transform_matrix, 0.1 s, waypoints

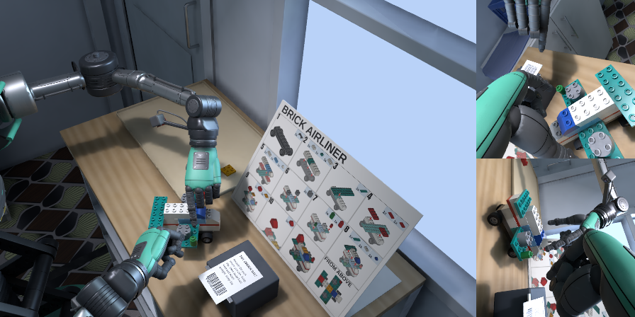R 533 -112 962, 64 31 -71, -8 94 34, 0, tips 21 44 80, 17 48 124, 6 44 75, -10 40 66, -22 39 60. L 566 37 948, -2 0 -100, 7 100 0, 72, tips 15 12 123, 16 -106 123, 6 -43 74, -10 -40 66, -22 -39 59. Base. Camera 622 -628 1717, 4 72 -69, 100 -6 0
right matrix: -0.768 -0.077 0.635 0.533 0.159 0.939 0.306 -0.112 -0.620 0.336 -0.709 0.962; gripper: 0.000; thumb: 0.021 0.044 0.080; index: 0.017 0.048 0.124; middle: 0.006 0.044 0.075; ring: -0.010 0.040 0.066; little: -0.022 0.039 0.060
left matrix: -0.997 0.074 -0.020 0.566 0.074 0.997 -0.003 0.037 0.020 -0.004 -1.000 0.948; gripper: 0.072; thumb: 0.015 0.012 0.123; index: 0.016 -0.106 0.123; middle: 0.006 -0.043 0.074; ring: -0.010 -0.040 0.066; little: -0.022 -0.039 0.059
base: 0.000 0.000 0.000

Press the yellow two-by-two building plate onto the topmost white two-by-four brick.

right matrix: -0.770 -0.071 0.634 0.533 0.163 0.939 0.304 -0.111 -0.617 0.338 -0.711 0.963
left matrix: -0.997 0.074 -0.020 0.566 0.074 0.997 -0.003 0.042 0.020 -0.004 -1.000 0.952; gripper: 0.070; thumb: 0.015 0.007 0.124; index: 0.016 -0.100 0.124; middle: 0.006 -0.043 0.073; ring: -0.010 -0.040 0.065; little: -0.021 -0.039 0.059
base: 0.000 0.000 -0.001
